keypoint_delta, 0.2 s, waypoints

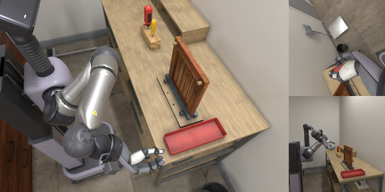R 43 478 129, 96 9 26, 2 92 -39, 21, tips 13 24 103, 20 57 105, 5 57 105, -8 34 55. Base. Camera 877, 1 84 55, 100 -1 0

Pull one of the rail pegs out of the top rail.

R532554521503472480502487506t499496501i500502501m500501501r499500501 B500500500
